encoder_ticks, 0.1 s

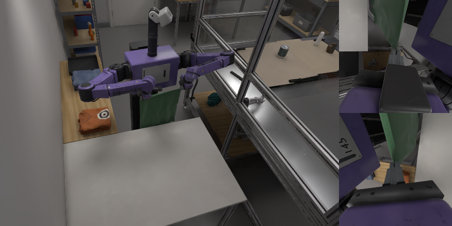R joints 103 53 92 136 93 118 -43, 231 -132 280, -46 0 -89, 89 -1 -46, 2. L joints 116 57 82 137 -5 -116 28, 235 151 290, -45 0 -89, -89 0 45, 2. Torso joints 758. Base. Camera 1357 -528 1329, -63 34 -70, 41 91 7
3224,2653,3097,3601,3101,3386,1557,2,3365,2699,2985,3604,1991,723,2370,2,758,0,0,2048

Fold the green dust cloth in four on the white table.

3223,2654,3095,3602,3098,3383,1556,0,3364,2700,2983,3606,1988,724,2370,0,758,0,0,2048
